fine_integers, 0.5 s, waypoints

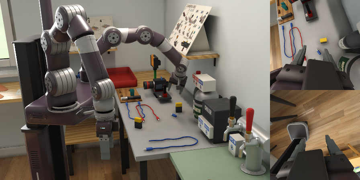R 292 -367 228, 0 1 -100, 12 -99 -1, 71. L 462 486 172, -22 53 -82, 96 -3 -28, 60. Base. Camera 599 -1301 766, -20 93 -31, 98 20 -4
29248,-36733,22812,-31295,-1905,38,7099,46233,48558,17153,-19051,-16975,-2575,5953,0,0,0

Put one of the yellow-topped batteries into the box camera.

29237,-36717,22814,-31300,-1904,44,7099,48238,54399,9685,-15309,-20137,-5637,5953,-3,14,0
